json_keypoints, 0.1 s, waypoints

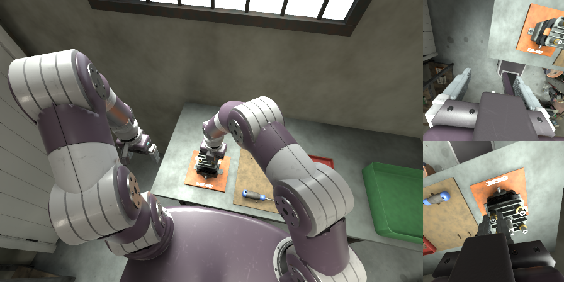R 397 89 975, 0 0 -100, 11 99 0, 17. L 300 333 1084, -1 0 -100, 0 -100 0, 94. Base. Camera 11 17 1722, 54 11 -84, 21 -98 0
{"right": {"points": [396.7, 89.1, 1094.8, 394.9, 70.8, 974.8, 399.0, 107.6, 974.9]}, "left": {"points": [300.8, 333.7, 1203.8, 300.1, 276.3, 1084.0, 299.7, 390.3, 1083.6]}, "base": [0.0, 0.0, 0.000]}

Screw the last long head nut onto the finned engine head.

{"right": {"points": [396.8, 89.0, 1094.4, 393.7, 79.5, 974.4, 400.2, 98.4, 974.4]}, "left": {"points": [300.7, 333.1, 1203.6, 299.4, 276.4, 1083.5, 300.4, 390.4, 1083.8]}, "base": [0.4, -0.4, 0.000]}
